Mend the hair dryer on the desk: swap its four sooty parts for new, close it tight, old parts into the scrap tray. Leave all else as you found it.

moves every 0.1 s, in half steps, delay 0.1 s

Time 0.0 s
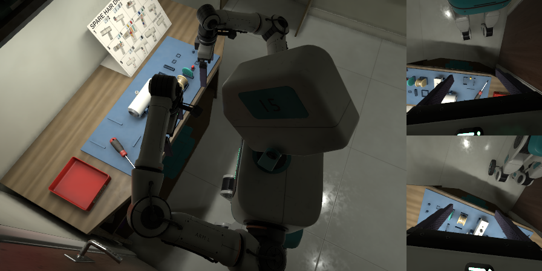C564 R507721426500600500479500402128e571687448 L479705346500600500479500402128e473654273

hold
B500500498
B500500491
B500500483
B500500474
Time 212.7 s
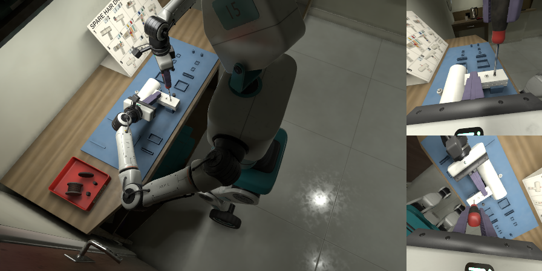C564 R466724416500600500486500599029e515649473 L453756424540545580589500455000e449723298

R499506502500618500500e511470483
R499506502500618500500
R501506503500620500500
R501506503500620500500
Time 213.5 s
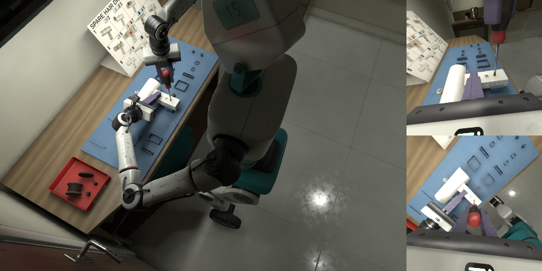C564 R467724416500600500600500509029e520636465 L453756424540545580589500455000e448723299

R501506503500506500500
hold
R499504502
R500496500
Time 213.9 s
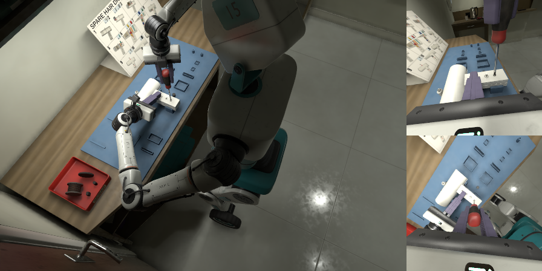C564 R467724416500600500600500507029e520636465 L453756424540545580589500455000e448723298

R500488500500492500500
R500486500500452500500
R497494501500408500500
R497500501500386500500
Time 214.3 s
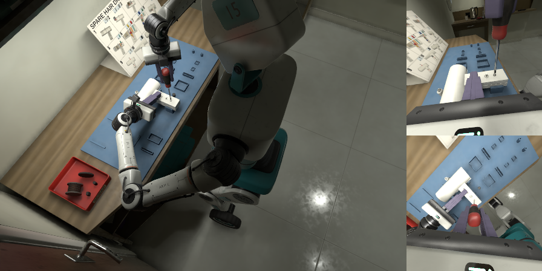C564 R467722416500600500591500542029e519639467 L453756424540545580589500455000e448723298

R500502500500382500500e487530520
R500500500500384500500
R500500500500384500500
R498500499500384500500
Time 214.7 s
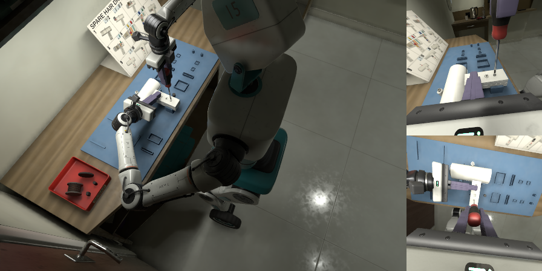C564 R466722416500600500525500597029e516646472 L453756424540545580589500455000e448723298

R498502499500384500500e491528513
R500500500500384500500
R500500500500382500500
R500500500500382500500e490526510
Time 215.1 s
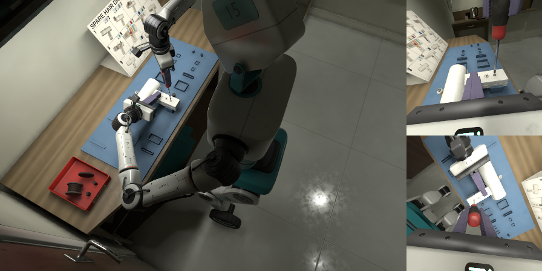C564 R466722416500600500441499581029e514652474 L453756424540545580589500455000e448723298

R501502498500384500500
R501500498500384500500
R500500500500382500500e493524507
R500500500500382500500
